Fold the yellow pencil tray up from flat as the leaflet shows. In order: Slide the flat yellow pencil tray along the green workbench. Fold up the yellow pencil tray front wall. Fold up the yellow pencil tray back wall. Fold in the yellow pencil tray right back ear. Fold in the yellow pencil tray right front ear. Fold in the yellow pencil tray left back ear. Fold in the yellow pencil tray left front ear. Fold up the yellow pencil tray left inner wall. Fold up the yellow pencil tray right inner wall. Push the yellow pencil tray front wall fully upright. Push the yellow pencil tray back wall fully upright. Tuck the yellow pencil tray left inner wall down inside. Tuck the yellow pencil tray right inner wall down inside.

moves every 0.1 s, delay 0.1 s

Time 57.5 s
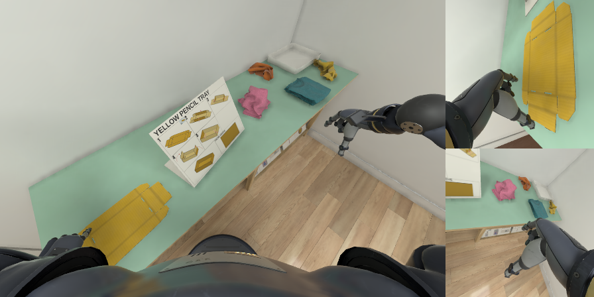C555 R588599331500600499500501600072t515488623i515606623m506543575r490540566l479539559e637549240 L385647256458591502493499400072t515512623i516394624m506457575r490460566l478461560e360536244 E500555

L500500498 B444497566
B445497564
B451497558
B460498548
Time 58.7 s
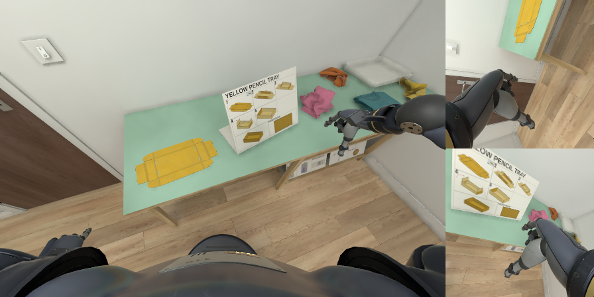C555 R588599331500600500500500600072t515488623i515606623m506543575r490540566l479539559e636549241 L385646256458591503493500400072t515512623i516394624m506457575r490460566l478461560e360536245 E500555

L500500500 B501499561
B501499554
B500499542
L500500500 B500499526
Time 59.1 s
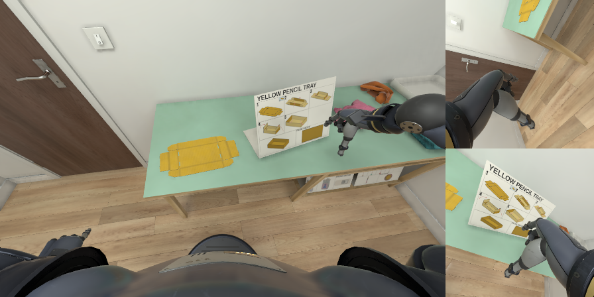C555 R588599331500600500500500600072t515488623i515606623m506543575r490540566l479539559e637549241 L385647256458591503493500400072t515512623i516394624m506457575r490460566l478461560e361536245 E500555

hold
R502500499 L501500501
hold
hold
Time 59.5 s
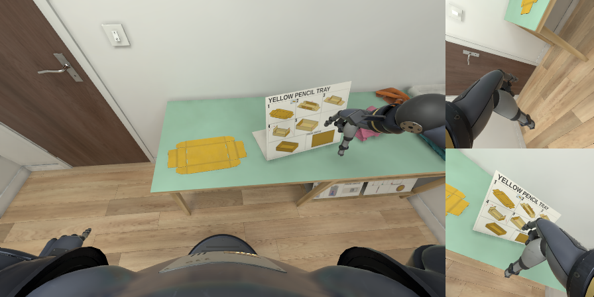C555 R589599331500600500500500600072t515488623i515606623m506543575r490540566l479539559e637549241 L385647256458591503493500400072t515512623i516394624m506457575r490460566l478461560e361536246 E500555

hold
hold
B500500500
hold
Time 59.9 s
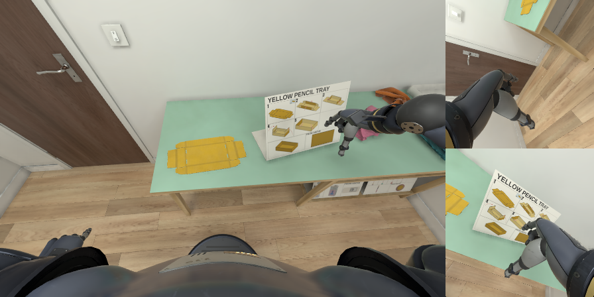C555 R589599331500600500500500600072t515488623i515606623m506543575r490540566l479539559e637549241 L385647256458591503493500400072t515512623i516394624m506457575r490460566l478461560e361536246 E500555

hold
hold
hold
R497501501t500501500i500498501 L502500503500501500500
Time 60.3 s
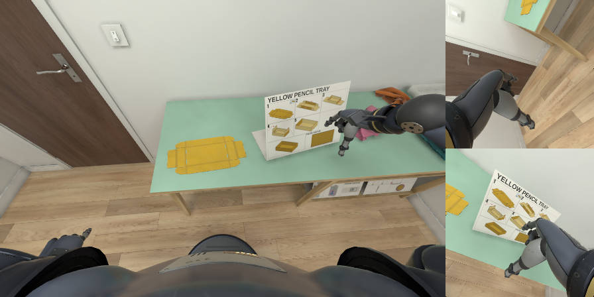C555 R589599331500600500500500600072t515488623i515606623m506543575r490540566l479539559e637549241 L385647256458591503493500400072t515512623i516394624m506457575r490460566l478461560e361536245 E500555

R481509504t500509501i500485502 L512499519498506498500
R464518507t500514501i500483498 L522498535497512497500
R456522510t500514499i500487496 L526498543496514497500
R455522511t499512492i500489485 L527498544496514496500
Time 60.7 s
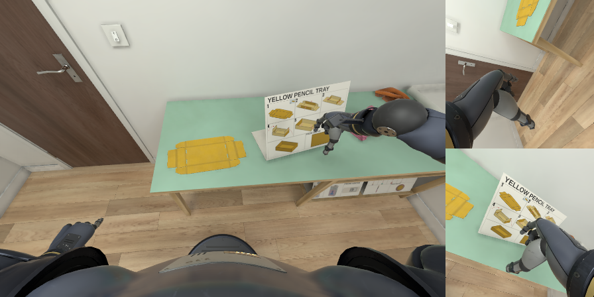C555 R578604333500600500500500600052t516499624i515589624m506543575r490540566l479539559e636554249 L392646267461592505481497402072t515512623i516394624m506457575r490460566l478461560e361534246 E500555

R455521509t500513484i501489485 L526497544497515496500
R455521507t500510485i500497492 L526497543497515496500
R456521505t500504491i500498496 L527498542496514496500
R457522503t499501499i500499499e475527533 L526498542496514496500e498517501
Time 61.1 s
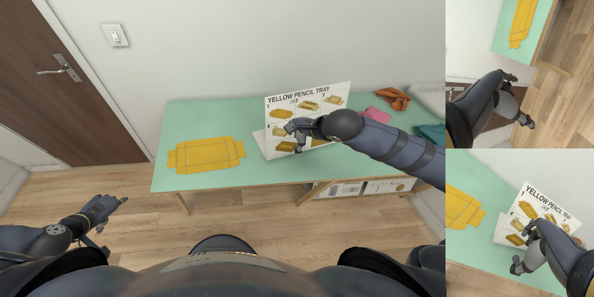C555 R558614337500600500500500600031t516515609i515579610m506543575r490540566l479539559e628570267 L404645286467594507459492409072t515512623i516394624m506457575r490460566l478461560e361535246 E500555

R461519500501499500500t500505500i501493497m500500498r500500498l500500499e477522526 L522498537497513496500
R467515497503499500500t500502500i500499500m500500499r500499500l500500501e480519518 L520498532498511497500
R471514495503498500500t501500498i500501500r500500501l500500501 L518498529498509498500
R473513493504498501500m500500501r500500501 L515498527498508498500
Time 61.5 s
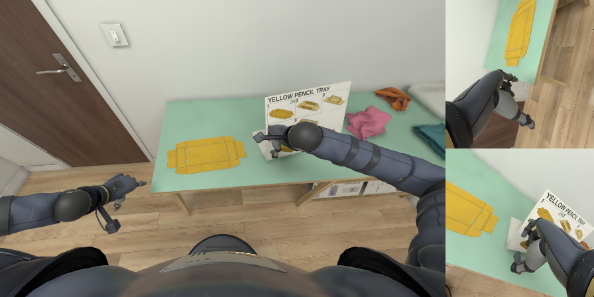C555 R542622337500600502499498600027t515518608i516575608m506543573r490540566l479539559e618580279 L414645302473596508443490418072t515512623i516394624m506457575r490460566l478461560e360544245 E500555

R474513492504498501500 L514499526499509497500
R474512492504497500500 L516499526499509497500e510554492
R470515490505497500500 L519499531497510498500e516557507
R464519485506496501500 L524499538496513497500e521556522
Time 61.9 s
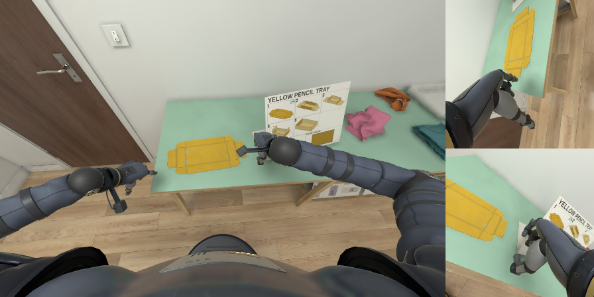C555 R530627334499600508495492600029t516516607i516577608m506543574r490540566l479539560e611588283 L421644314477597508433490426072t515512623i516394624m506457575r490460566l478461560e362570237 E500555

R460520481506496501500 L527498542497515496500e524547536
R460520478507496501500 L527497544497515496500
R460520476507496501500 L527497544497515496500
R461520475507496501500e469524498 L527497544497515496500
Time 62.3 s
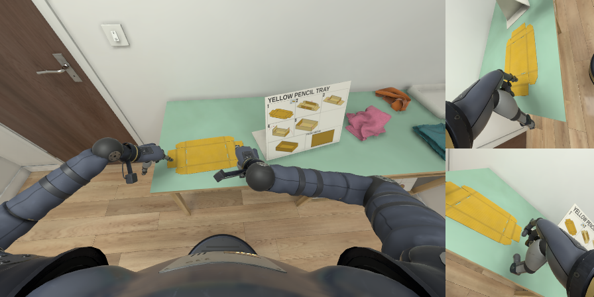C555 R512636325497598518489482598029t516516607i516577608m506544574r490540566l479539560e599600284 L433644333485599506418491444072t515512623i516394624m506457575r490460566l478461560e373591251 E500555

R462521475507496501500e469522497 L527497544497514496500
R462523476507495501500e469522494 L526497544497514497500
R467527479506495501500e474520491 L526499543497514497500
R475533484506496501500e481516489 L527500544497514496500
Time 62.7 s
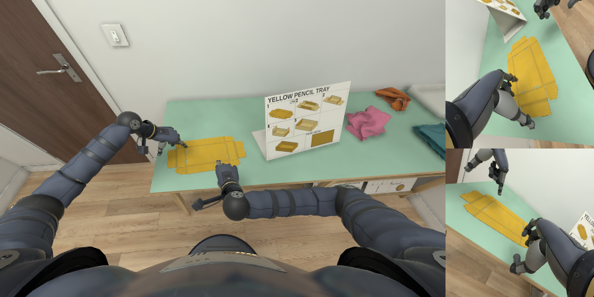C555 R495646315494596528483471594029t516516607i516577608m506544574r490540566l479539560e585610283 L446643352491600503407493464072t515512623i516394624m506457575r490460566l478461560e387599273 E500555

R485527489505497501500 L527502544497513497500
R494512495 L526505543498511497500
L521516535499508498500
L514532522
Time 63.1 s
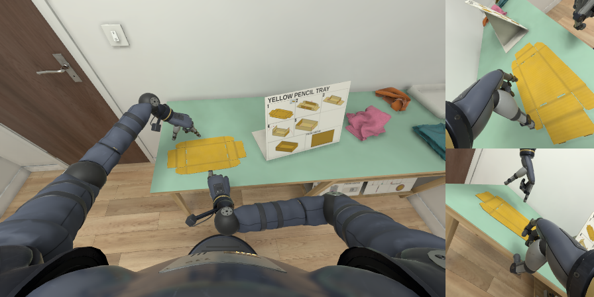C555 R489655312493594533480466592029t516516607i516577608m506544574r490540566l479539560e579615279 L458645371497600500402497483072t515512623i516394624m506457575r490460566l478461560e407597294 E500555

L506530510
L500514503
hold
L499501499
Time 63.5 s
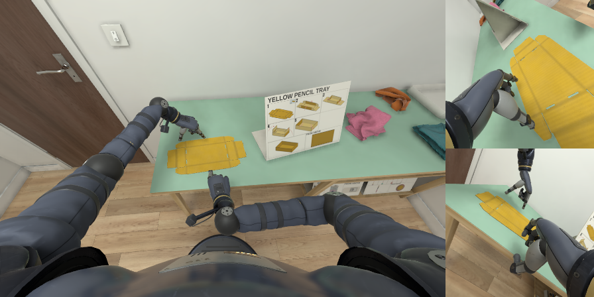C555 R489655312493594533480466592029t516516607i516577608m506544574r490540566l479539560e579615279 L461654375497600500401497485072t515512623i516394624m506457575r490460566l478461560e417596300 E500555

R501500500
hold
L499503500
L499513500
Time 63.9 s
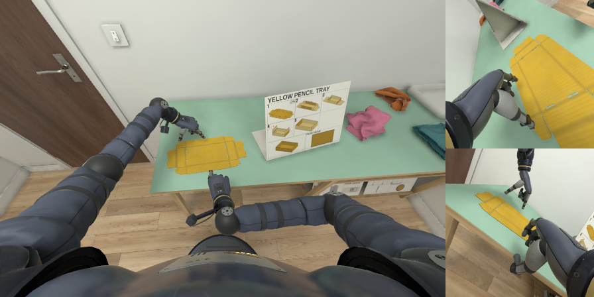C555 R489655312492594533480466592029t516516607i516577608m506544574r490540566l479539560e579615279 L460654375497600500401497484072t515512623i516394624m506457575r490460566l478461560e417597300 E500555

L500522499
L500521499
L500515500
L500512500
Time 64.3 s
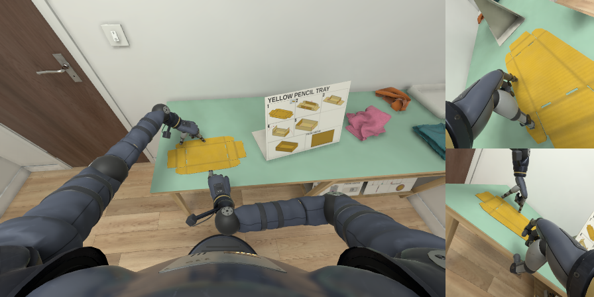C555 R489655312493594533480466592029t516516607i516577608m506544574r490540566l479539560e579615279 L460662375497600500401497484072t515512623i516394624m506457575r490460566l478461560e420598300 E500555

L500509498
L501506491
L503506482499502501500i500501500
L505506471499503501500
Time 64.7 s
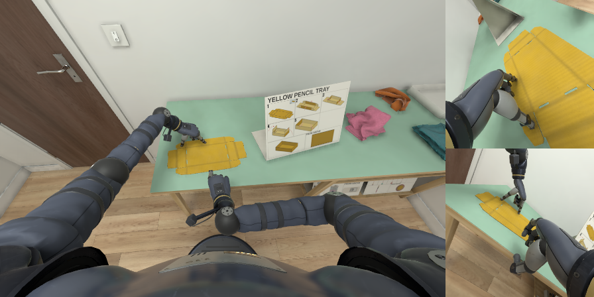C555 R489655312492594533480466592029t516516607i516577608m506544574r490540566l479539560e579615279 L461664373498600501401498484073t515512623i514393623m506457575r490460566l478461560e420599299 E500555

L506505461499504502500i502503501
L506505456499504502500
L506505458499504501500i503504502
L505505467498504501500i504505502
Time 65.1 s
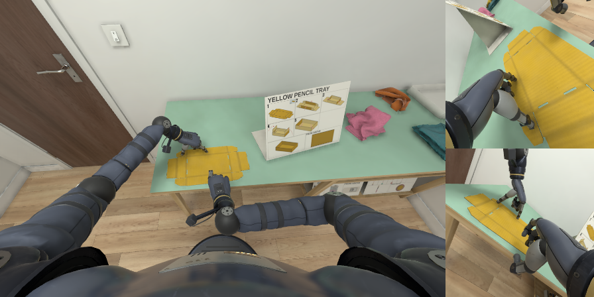C555 R489655312492594533480466592029t516516607i516577608m506544574r490540566l479539560e579615279 L464664358498600501401498489073t514512623i513392622m506457575r490460566l478461560e411606288 E500555

L504505478t502500500i504505502
L502505488i504505502
hold
L499505497499501502500i503505502
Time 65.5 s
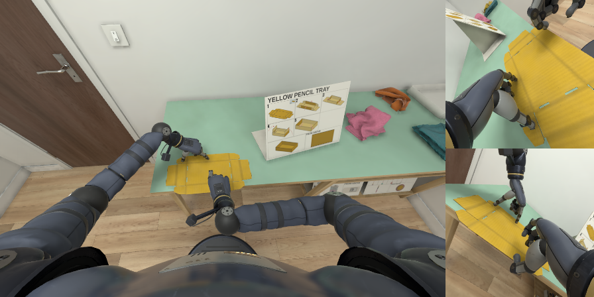C555 R489655312492594533480466592029t516516607i516577608m506544574r490540566l479539560e579615279 L466664350498600501400498491073t516513623i515393623m506457575r490460566l478461560e406609282 E500555

Li503506502
Li503508502
Li503509503
Li503511504
Li503513504
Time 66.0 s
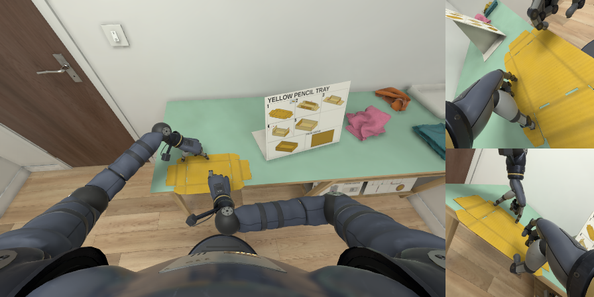C555 R489655312493594533480466592029t516516607i516577608m506544574r490540566l479539560e579615279 L466664350499600501400499492073t516513623i515394623m506457575r490460566l478461560e406609282 E500555

Lt499498500i503514504
R500503501 Li503514504
R501519503 L498508499
R502534506 L498509500
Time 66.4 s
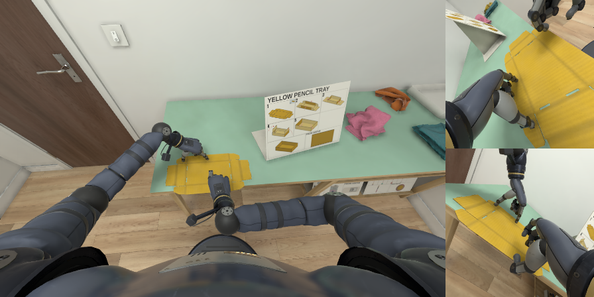C555 R489656312492594533480466592029t516516607i516577608m506543574r490540566l479539560e579615279 L466664351499600501400499492070t515511623i515396624m506457575r490460566l478461560e406609282 E500555

R501533507e498503497 L498509500t500501501
R500523509e497500502
R499512514
R498503516
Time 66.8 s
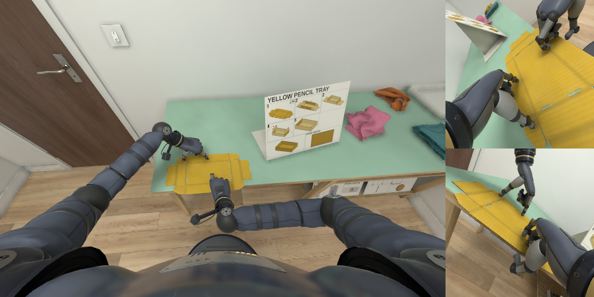C555 R490669316493594533480466592029t516516607i516577608m506544574r490540566l479539560e578616278 L466664351500600501400500492070t515512623i517398625m506457575r490460566l478461560e407609283 E500555

R498496511 Li500511502
R500492504
R500488502499500500500
R500484503498500499500
